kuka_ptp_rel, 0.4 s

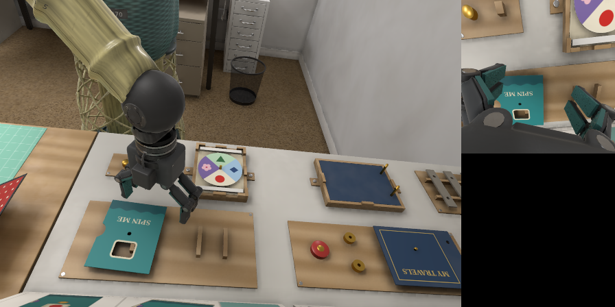R joints 123 1 38 84 -41 -53 85, 802 84 52, 1 0 -100, 58 82 1, 112. Torso joints 540. Camera 1161 79 540, -68 25 -69, 22 97 13

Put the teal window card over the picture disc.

PTP_REL {A1 -4.40, A2 5.18, A3 1.73, A4 -3.22, A5 -5.44, A6 -2.63, A7 -18.58}
